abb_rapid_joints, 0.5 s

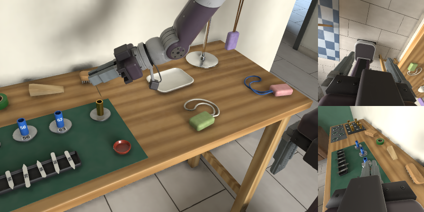R joints 47 54 63 35 -30 -40 10, 524 -576 139, 81 -39 -43, -40 -91 8, 8. L joints -35 42 15 93 0 31 35, 410 -56 210, 0 0 -100, 0 -100 0, 94. Torso joints 850. Camera 753 12 553, -47 -62 -63, -83 56 7
T_ROB_R: MoveAbsJ [46.6,54.5,63.2,34.7,-30.3,-39.5,9.9], vmax, fine, tool0;
T_ROB_R: g_MoveTo 8.3;
T_ROB_L: MoveAbsJ [-34.8,41.6,15.2,92.7,0.1,30.6,34.7], vmax, fine, tool0;
T_ROB_L: g_MoveTo 94.0;
Set_torso [850.1];

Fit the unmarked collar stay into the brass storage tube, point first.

T_ROB_R: MoveAbsJ [48.3,59.5,63.0,32.2,-28.4,-47.7,13.1], vmax, fine, tool0;
T_ROB_R: g_MoveTo 7.1;
